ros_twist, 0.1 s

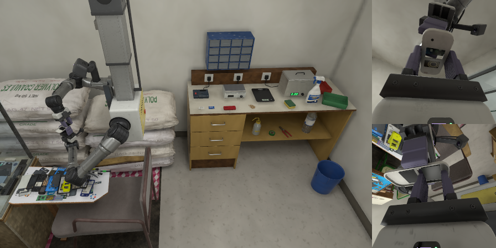R 410 47 1067, -23 13 -97, -51 -86 0, 30. L 430 59 1042, 0 0 100, 86 -50 0, 50. Base. Camera -300 1356 2156, -5 -75 -66, -100 6 0

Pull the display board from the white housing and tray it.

right_twist: {linear: {x: 0.000, y: 0.000, z: 0.040}, angular: {x: 0.00, y: 0.00, z: 0.00}}
right_gripper: {position: 0.028}
left_twist: {linear: {x: 0.000, y: 0.000, z: 0.000}, angular: {x: 0.00, y: 0.00, z: 0.00}}
left_gripper: {position: 0.040}
cmd_vel: {linear: {x: 0.000, y: 0.000}, angular: {z: 0.00}}
